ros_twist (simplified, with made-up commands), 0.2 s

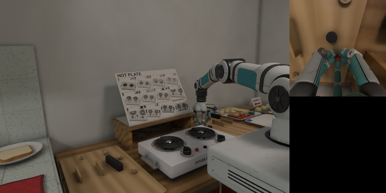R 729 -332 30, 1 0 -100, 73 69 1, 17, tips 0 -16 146, 15 -5 147, 10 13 147, -10 14 146, -15 -5 147. Base. Camera -159 554 446, 87 -47 -18, -48 -87 -5

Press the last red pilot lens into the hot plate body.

twist: {linear: {x: 0.000, y: 0.000, z: 0.000}, angular: {x: 0.00, y: 0.00, z: 0.00}}
gripper: {position: 0.009}
thumb: {thumb_x: 0.000, thumb_y: 0.014, thumb_z: 0.000}
index: {index_x: -0.006, index_y: 0.005, index_z: 0.000}
middle: {middle_x: -0.002, middle_y: 0.001, middle_z: 0.001}
ring: {ring_x: 0.010, ring_y: -0.009, ring_z: 0.001}
little: {little_x: 0.007, little_y: 0.000, little_z: 0.000}
cmd_vel: {linear: {x: 0.000, y: 0.000}, angular: {z: 0.00}}
